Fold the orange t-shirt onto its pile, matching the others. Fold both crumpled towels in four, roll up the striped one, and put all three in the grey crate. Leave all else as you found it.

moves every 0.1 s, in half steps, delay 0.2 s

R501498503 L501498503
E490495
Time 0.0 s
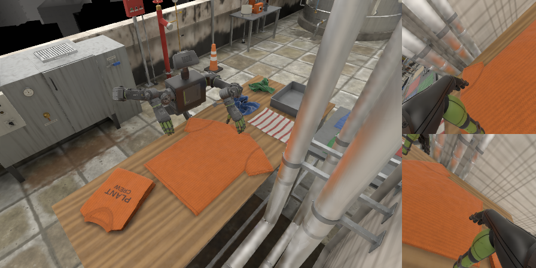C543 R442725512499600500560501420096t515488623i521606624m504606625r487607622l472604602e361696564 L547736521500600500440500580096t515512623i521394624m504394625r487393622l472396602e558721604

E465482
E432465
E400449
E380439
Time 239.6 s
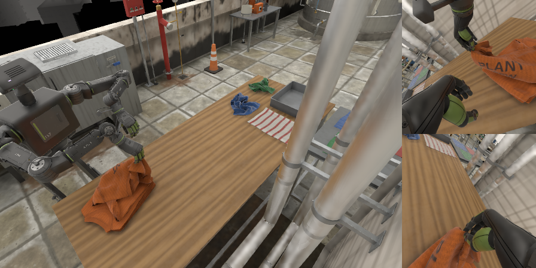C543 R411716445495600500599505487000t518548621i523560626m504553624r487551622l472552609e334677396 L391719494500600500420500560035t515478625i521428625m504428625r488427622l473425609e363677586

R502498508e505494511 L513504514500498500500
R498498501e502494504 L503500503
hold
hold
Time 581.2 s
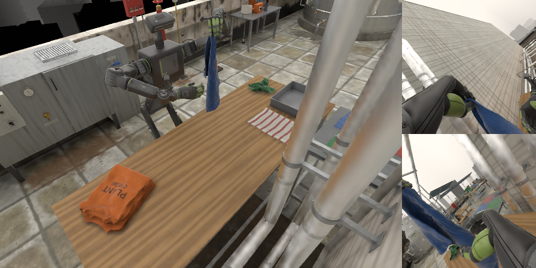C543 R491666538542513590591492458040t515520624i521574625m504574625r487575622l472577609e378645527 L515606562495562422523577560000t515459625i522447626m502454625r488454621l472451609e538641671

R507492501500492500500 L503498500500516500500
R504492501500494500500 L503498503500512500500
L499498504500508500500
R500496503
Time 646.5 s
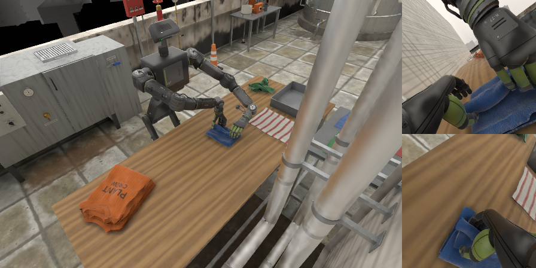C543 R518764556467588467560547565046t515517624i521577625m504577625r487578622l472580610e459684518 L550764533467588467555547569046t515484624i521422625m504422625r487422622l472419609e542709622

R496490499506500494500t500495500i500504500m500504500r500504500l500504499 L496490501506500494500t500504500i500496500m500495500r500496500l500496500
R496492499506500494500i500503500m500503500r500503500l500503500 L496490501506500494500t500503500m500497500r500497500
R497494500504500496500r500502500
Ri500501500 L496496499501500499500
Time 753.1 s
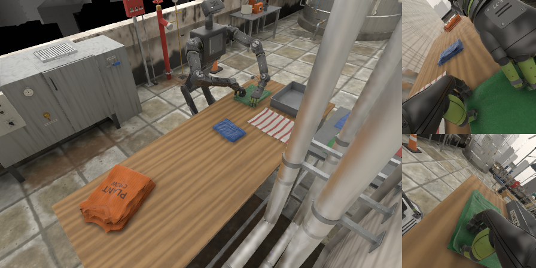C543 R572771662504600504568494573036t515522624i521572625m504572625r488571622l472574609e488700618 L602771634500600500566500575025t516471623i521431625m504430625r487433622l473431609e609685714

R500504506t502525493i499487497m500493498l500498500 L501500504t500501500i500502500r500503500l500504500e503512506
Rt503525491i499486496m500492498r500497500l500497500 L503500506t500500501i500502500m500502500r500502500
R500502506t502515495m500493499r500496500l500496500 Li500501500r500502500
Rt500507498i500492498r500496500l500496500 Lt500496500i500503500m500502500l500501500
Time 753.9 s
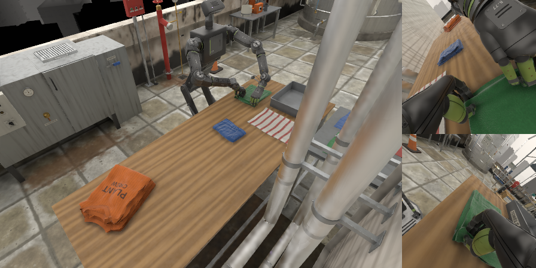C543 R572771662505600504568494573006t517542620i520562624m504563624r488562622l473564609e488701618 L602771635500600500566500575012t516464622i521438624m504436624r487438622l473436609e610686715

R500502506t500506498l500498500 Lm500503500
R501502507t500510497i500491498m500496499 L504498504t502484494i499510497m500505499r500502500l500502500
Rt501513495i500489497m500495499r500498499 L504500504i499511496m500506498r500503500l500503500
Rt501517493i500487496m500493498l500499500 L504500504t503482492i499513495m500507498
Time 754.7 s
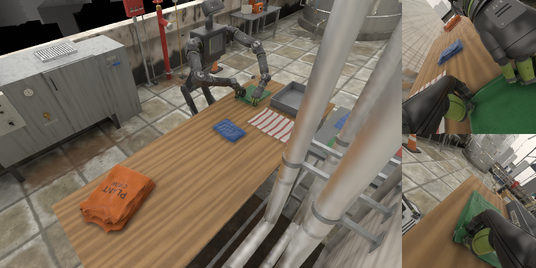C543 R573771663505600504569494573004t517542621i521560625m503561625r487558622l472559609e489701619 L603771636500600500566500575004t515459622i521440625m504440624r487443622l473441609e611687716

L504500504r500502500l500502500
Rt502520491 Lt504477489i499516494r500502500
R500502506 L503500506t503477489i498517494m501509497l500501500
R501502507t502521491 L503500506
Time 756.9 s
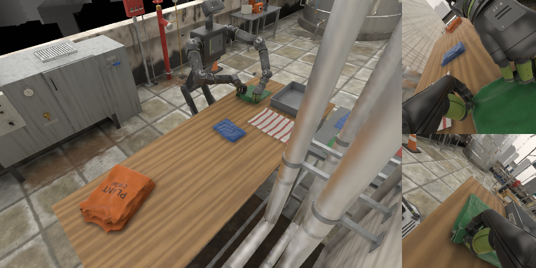C543 R575765666503600502569496573003t517542622i521560626m504560626r487555623l472555609e492698618 L605765638500600499566501575003t515459623i521441626m504442626r487449622l473447609e615681720

R506484511497500503500e520484500 L507484510499500501500
R506488508 L504488507m501511496
Lt504474488
Lr500501500
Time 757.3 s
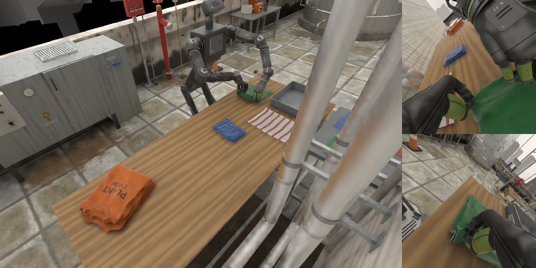C543 R577762668500600500569500573003t517542622i521560626m504560626r487555622l472555609e496695618 L607761640498600498566503575002t515459623i520442626m504442626r487449622l473447609e618678723

Lt504473487i500519492l500501500
Lm500511495
R499494504499500501500 L501494504
R503486508497500503500 L506484508499500501500
R510478513497500503500 L510474513497500503500
R517470520496500504500 L517464520496500504500
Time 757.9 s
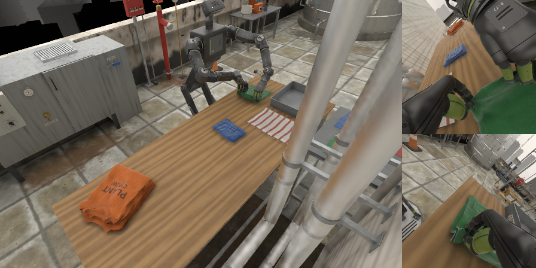C543 R577761668500600500569500573003t517542622i521560626m504560626r487555622l472555609e496694618 L607761641498600498566503575002t515459623i519441626m504443626r487449622l473448609e618678723

R520466525494500506500 L521458524494500506500
R521466527493500507500 L523458525494500506500
R521470527493500507500 L524464527494500506500
R521476527493500507500 L524472527494500506500
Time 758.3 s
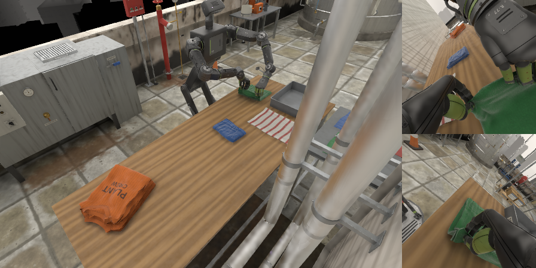C543 R581755672496600496568506573003t517542622i521559626m504560626r487554622l472555609e505690619 L611753645495600495566508575002t515459623i519441626m504443626r487450622l473448609e623674731

R523482525493500507500t502524488 L524478527494500506500
R521490527493500507500 L525484528494500506500
R523494528493500507500m501490496l500499500 L527492530493500507500r500501500
R524500530490500510500 L527500530490500510500
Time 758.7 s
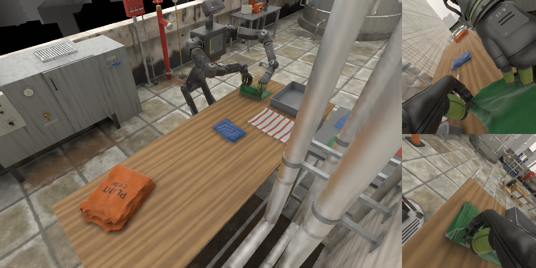C543 R585751676491599491568513572003t517541622i521559625m504559626r487554622l472555609e512687622 L615749650491599491566513574002t515459623i519441626m504443626r487450622l473448609e626673737

R525506531489500511500i498482493 L530506533489500511500i501520492
R525510531487500510500t502525488 L531512534487500513500
R525512531487500510500e557492545 L530514533487498513500
R525516531487500513500e556492551 L528518534489498511500
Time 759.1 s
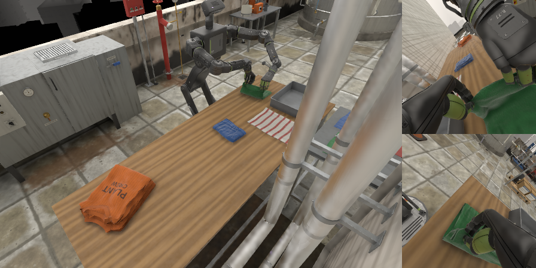C543 R592751683483597483566524571003t516541622i520559625m504559626r487554622l472554609e526685631 L622749657483597483564524573002t515459623i520441626m504442626r487450622l473448609e629679747

R524516530489500511500m500490496e549504552 L527518533489500511500t503473487l500501500
R521516527489500511500i501482493r500498500e542518554 L527520530487500513500
R521518527489500511500e537530557 L524522527487500513500
R520522525486500511500t503527487e537532562 L521526527487500513500m501512494
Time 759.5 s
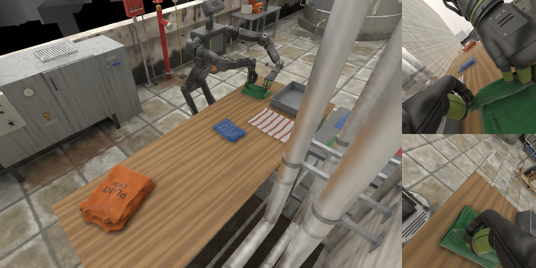C543 R597754688475594475564535569003t516541623i519558625m504558626r487554622l472554609e535685639 L628753663476594475562534571002t516458623i521441626m504442627r487450622l473448609e630685752

R518526524486500511500r500498499l500499500e532536567 L521528524487500513500
R516528524487500513500e531534571 L520530523487500513500
R513528521487500513500e527528572 L517530520489500511500
R510522516490500510500e520524562 L511526514492500508500
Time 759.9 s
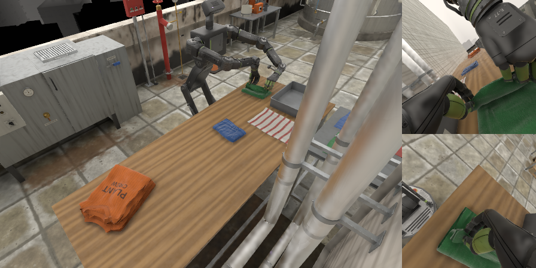C543 R602760694466587466560549564003t517540623i522558625m503558626r487553622l472553609e544693656 L634759669466587465557549566001t516458623i521440627m505442627r487450622l473449609e626697752

R504516510494500506500 L506516508494500506500
R497508506 L500506503497500503500
R496500501 L497496500
hold
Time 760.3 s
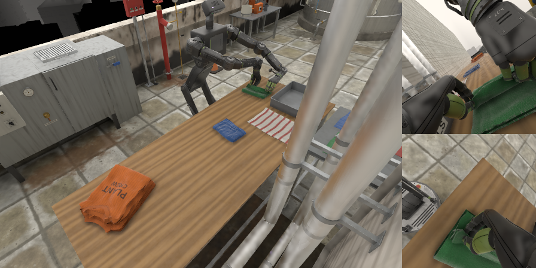C543 R605765697460583460556556560003t517540623i522557625m503558626r487553622l472553609e547696665 L637765672460583460554556563001t516457623i521440627m505442627r487450622l473449609e622704746

hold
hold
R497500503t502527488 L497496500t503475488
R499500504500500500500t500517493i499490496m501495497r501502500l500504500 L499498501t501485494i499514495m499508496r500496500l499496500
R500502506t499498499i499502499m501504499r501510500l500511501 L499498501t500505500i500500498m499497498r500487500l499489501
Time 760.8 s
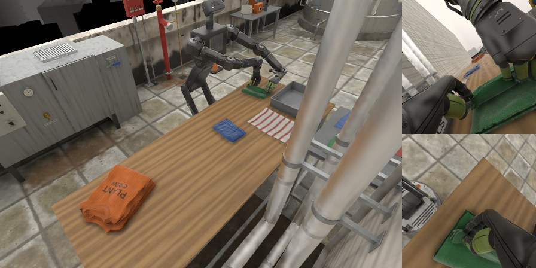C543 R605765697460583460556556560003t517540623i522557625m503558626r487553622l472553609e547696665 L637765672460582460554557563001t516457623i521440627m505442627r487450622l473449609e622704746

R500502506t498492501i499504500m501504500r501507499l500509500 L500498503t499509501r500493500l499490500
R499500504501500499500t498481501i500514500m501513500r501511499l500512500 L497496503503500497500t499521501i500488499m500488499r500486500l501487500
R499498501503500494500t499487501i500508500m500507500r500506500l501507500 L496496501504500496500t499513501i500493500m500494500r500494500l501493499
R499498499504500493500t500487500i500510500m500510500r500510500l500510500 L496494501506500494500t500513500i500489500m500489500r500491499l501490500
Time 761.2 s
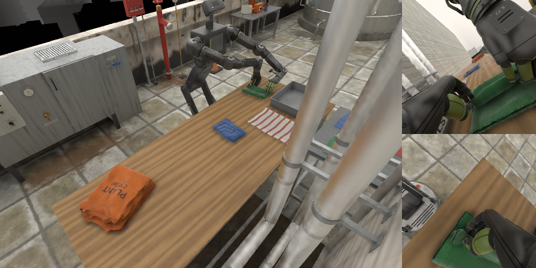C543 R605765698460582460556557560013t515534624i521561625m504562625r488561622l472563609e547696667 L638765673461583460554556563010t516465624i521440625m504439625r487441622l472439609e622704746

R497498497507500493500t500496500i500503500m500503500l500507500 L496494501507500493500t500504500i500496500m500495500r500493500l500493500
R497496500507500493500t500495500i500506500m500506500r500509500l500508500 L497494503507500493500t500506500i500493500m500493500r500490500l500490500
R497496500507500493500t500496500i500505500m500504500l500506500 L496496501507500493500m500495500r500492500
R497496500507500493500t500495500i500505500m500505500r500506500l500506500 L496496501507500493500t500505500i500495500m500495500r500493500l500494500
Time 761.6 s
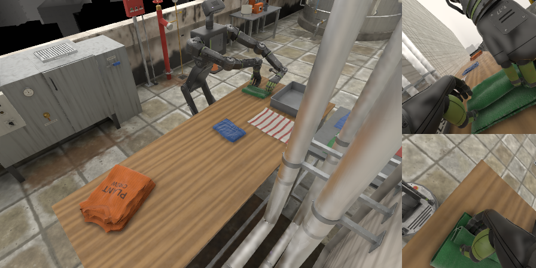C543 R606766698464586464559551563037t515520624i521572625m504573625r488572621l472574609e546697663 L638765673464586464556551565036t515479624i521428625m504428625r487429622l473427609e624701749

R497496500507500493500t500496500i500504500m500504500r500505500l500505500 L496494501507500493500t500505500i500496500m500496500r500495500l500495500
R497496500507500493500t500496500i500504500m500504500r500504500l501504500 L496494501507500493500t500505500i500496500m500496500r500496500l500496500
R497496500507500493500t500495500i500505500m500505500r500504500l501504500 L496494501507500493500t500505500i500495500m500495500r500496500l500495500
R497494500507500493500r500504500l500503500 L496494501507500493500t500504500i500496500r500496500
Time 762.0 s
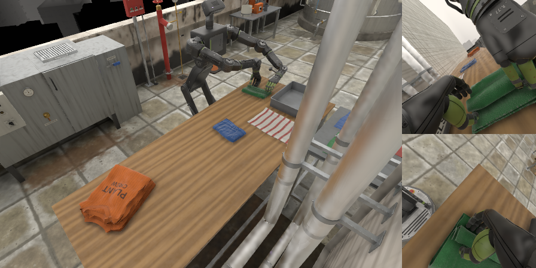C543 R606765698468589468561545565049t515515624i521579625m504579626r488580622l472582610e543698659 L638765673469590468559544568048t515485624i521422625m504422625r487421622l473419609e626698751

R497494500507500493500t500495500i500504500m500504500r500505500l500504500 L497494500506500492500t500505500i500495500m500495500r500495500l500496500
R497494500507500493500i500503500m500503500 L497492500506500492500
R496494501507500493500t500495500i500505500m500505500r500504500l500503499 L496492501507500493500t500505500i500495500m500495500r500496500l500497500
R496494499507500493500r500503500l500502499 L496492501507500493500r500497500l500499500
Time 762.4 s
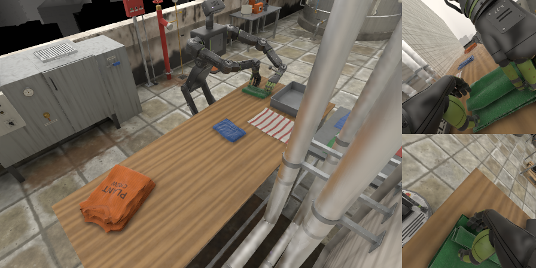C543 R606765699473593473563538567059t515510624i521584625m504584626r488585622l472587610e541700655 L638765673474593473561538570060t515491624i521416625m504416625r487415622l473413609e628694752

R496492499507500493500t501496500i500504500m500504500r500504500l500504499 L496492499506500494500t500503500i500497500m500497500r500496500l500497499
R496492499504500496500i500502500r500502500 L496492499504500496500t500502500i500498500
R497494500503500497500t500499500 L497492500504500496500
hold
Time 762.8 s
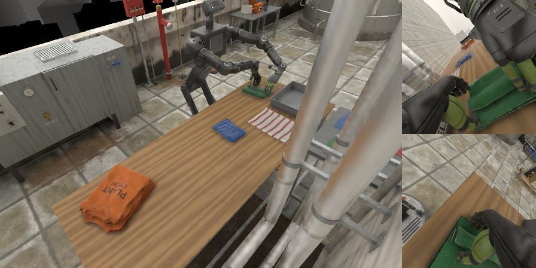C543 R606764699477595478565532569068t515505624i521588625m504588626r488589622l472590609e539701653 L638764674478595477562532571067t515494624i521412625m504412625r487412622l473411609e628692753

R497498500501500499500
hold
hold
hold
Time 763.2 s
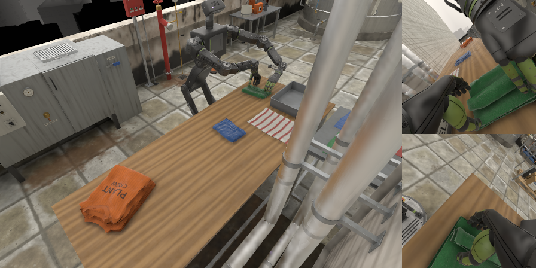C543 R606763699479595479565530570070t515504624i521589625m504590626r488589622l472592608e538701652 L639763674479596479563530572069t515495624i521411625m504411625r487410622l473409608e629691753

hold
R494496497 L493496499
hold
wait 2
R497498497503500497500r500501500 L494496500503500497500m500499500
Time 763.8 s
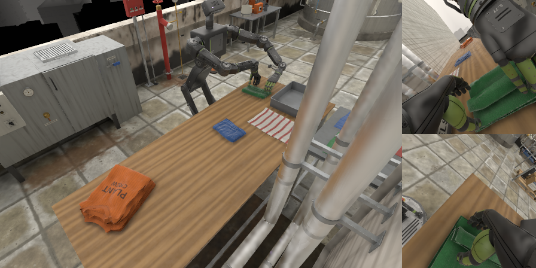C543 R606763698479596479565530570070t515504624i521589625m504590626r488589622l472592608e538701651 L638763673479596479563530572069t515495624i521411625m504411625r487410622l473409608e629690753

R497500494507500493500t500499500i500501500m500501500l500501500 L490496501507500493500t500501500i500499500m500498500r500499500l500499500
R496500490509500489500r500501500 L484496501510500490500
R496500490511500486500t500498500i500502500m500502500r500502500 L482498501513500487500t500502500i500498500r500498500l500499500
R496502490514500486500m500501500 L484498501513500484500
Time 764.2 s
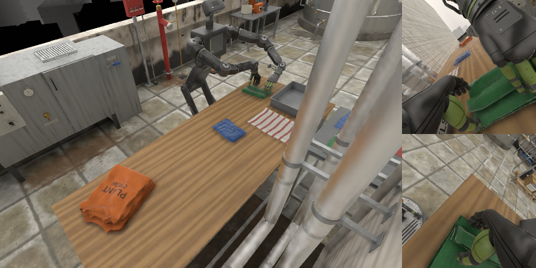C543 R606763698481596482566526570070t515504624i521589625m504590626r488590622l472592608e537702650 L638763674481596481564526573070t515496624i521411625m504410625r487410622l473408608e629689754

R497502492514500486500t500498500i500502500m500502500r500502500l500502499 L487498501516500484500t500502500i500498500m500498500l500499499
R499502493514500486500m500501500 L490498501514500486500
R497502494514500486500t500498500i500502500m500502500r500502500l500503499 L490500501514500486500t500502500i500498500r500498500l500497499
R497502494514500486500r500501500 L493502501514500486500
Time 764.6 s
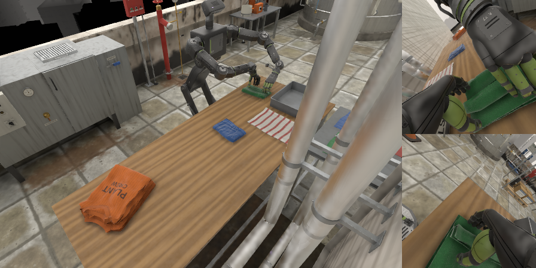C543 R606764696493599492568511572075t515502624i521592625m504592626r488592622l473591608e529707644 L635763674493599493566510575074t515498624i521408625m504408625r487408622l473409608e630681753

R499502496516500484500t500498500i500502500m500502500r500502500l499504498 L494500500514500486500t500502500m500498500l499496498
R499504499516500484500r500501500 L496500501514500486500
R500504500514500486500r500501500l500502499 L494502503514500486500i500499500r500499500
R500502503510500490500 L499500504510500487500l499497499
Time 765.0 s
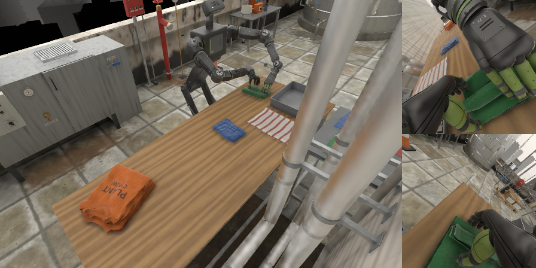C543 R607765695504600504569495573079t515500624i521594626m504594626r488594622l473593608e522712641 L635764675503600504566495575078t515500624i521407625m504407625r487406622l473407608e630676749

R501500504506500494500 L500498506507500493500
R506498508 L503498508503500497500
R510498513 L507498510e501508507
R510498516 L511498514e503510511
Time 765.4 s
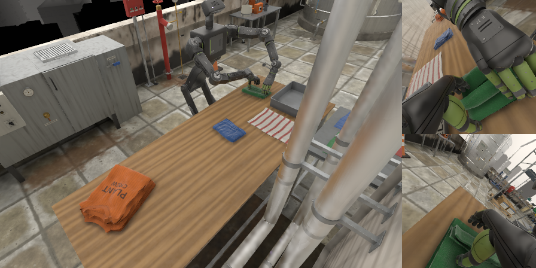C543 R608766696510599510568486572080t515499624i521594626m504594626r488595622l473593608e521715642 L635765676510599511565485574079t515500624i521406625m504406625r487406622l472405607e630673747

R513496518 L511498517e504512510
R516498518e521494516 L513498518
R517498520 L514496520
R518496521 L516496518
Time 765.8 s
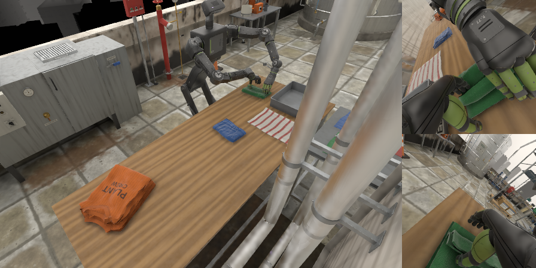C543 R611766699510599510568486572080t515499624i521594626m504594626r488595622l473593608e523715644 L638765679511599510565485574079t515500624i521406625m504406625r487405622l472404607e630674749

R517500523 L516500518
R516498521e523490517 L517498520
R516496521e524480513 L514496520
R517496520e523484517 L513496518
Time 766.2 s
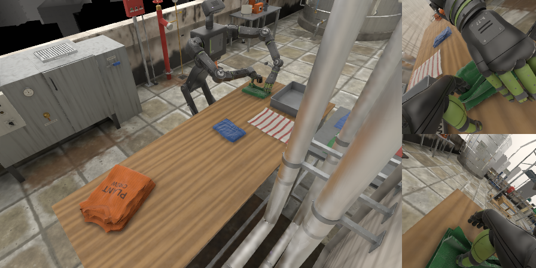C543 R616766704510599510568486572080t515499624i521594626m504594626r488595622l473593608e529713649 L642765683511599510565485574079t515500624i521406625m504406625r487405622l472404607e631675753

R516496518e518494521 L514496517
R513496518e516498521 L514498517
R513496518e516498521 L513496518
R514496520500500497500e517496523 L513494518
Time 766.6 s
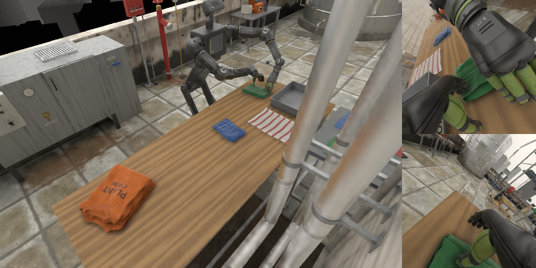C543 R620766709510599510568486572080t515499624i521594626m504594626r488595622l473593608e534710653 L646765687511599510565485574079t515500624i521406625m504406625r487405622l472404607e632675756

R514496520 L513494518
R513494518 L513494516
R510494516 L510496516
R510490513 L508492514
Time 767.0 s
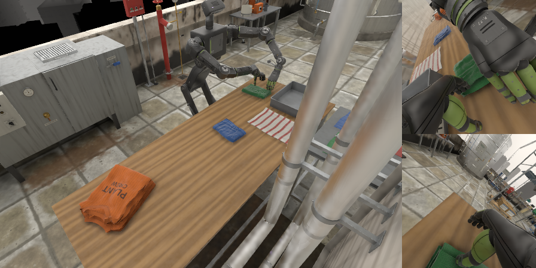C543 R623765712511599510568485572080t515499624i521594626m504594626r488595622l473593608e536710656 L649764691511599510565485574079t515500624i521406625m504406625r487405622l472404607e632675758

R508488511 L507488513
R506484511 L507482510
R504478510 L506478511
R504474510 L506474511
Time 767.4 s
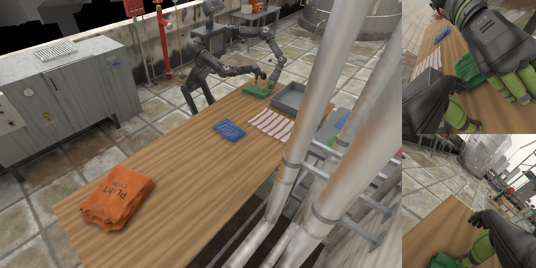C543 R626764716510599510568485572080t515499624i521594626m504594626r488595622l473593608e539708660 L652763694511599510565485574079t515500624i521406625m504406625r487405622l472404607e632674761

R503474508 L504474510
R503476506 L503476506
R500480503 L501482504
hold
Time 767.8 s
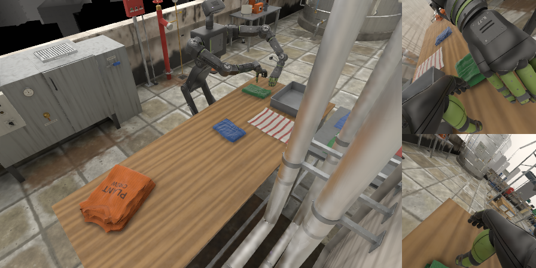C543 R628760718511599510568485572080t515499624i521594626m504594626r488595622l473593608e540707661 L653759696511599510565485574079t515500624i521406625m504406625r487405622l472404607e633672763

R497496500
L496496501
hold
hold
